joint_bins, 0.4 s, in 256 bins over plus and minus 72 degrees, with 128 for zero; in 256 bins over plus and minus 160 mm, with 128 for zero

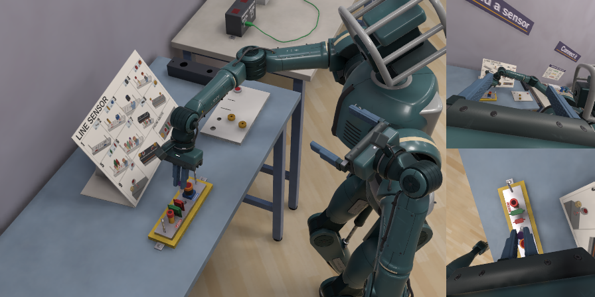R joints 87 8 -87 58 -92 73 -7, 601 18 119, 17 25 -95, 83 -55 0, 13. L joints 50 62 40 128 -57 85 31, 238 267 531, 59 -80 -7, -78 -59 20, 110. Torso joints 438. Base. Camera 493 1111 1388, -1 -69 -72, -100 8 -6

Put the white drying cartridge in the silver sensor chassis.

122 127 126 126 125 122 127 0 128 128 128 128 128 128 128 255 128 128 128 128
